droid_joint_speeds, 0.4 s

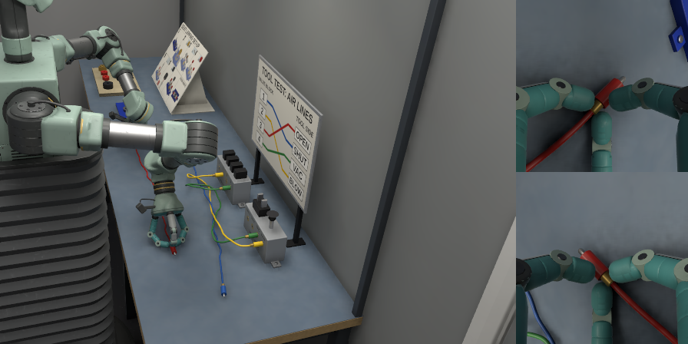R joints 87 13 -132 113 115 -111 52, 358 -214 10, 0 -64 -77, 0 77 -64, 14, tips 0 -15 133, 14 7 133, -12 7 133. L joints 82 55 -127 119 91 -117 27, 355 447 10, -1 64 -77, -1 77 64, 15, tips 0 15 132, 14 -8 132, -13 -8 132. Torso joints 433. Base. Camera 102 -1358 974, 34 79 -52, 94 -34 9

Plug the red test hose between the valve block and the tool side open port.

[-0.03, 0.00, 0.00, -0.04, -0.02, 0.01, -0.02, 1.00, 0.000, 0.005, 0.000, -0.007, -0.003, 0.000, 0.009, -0.005, -0.001, -0.03, -0.01, 0.01, -0.04, -0.03, 0.03, -0.03, 1.00, 0.000, -0.007, 0.000, -0.011, 0.006, 0.000, 0.010, 0.008, 0.001, 0.000, 0.000, 0.000, 0.000]
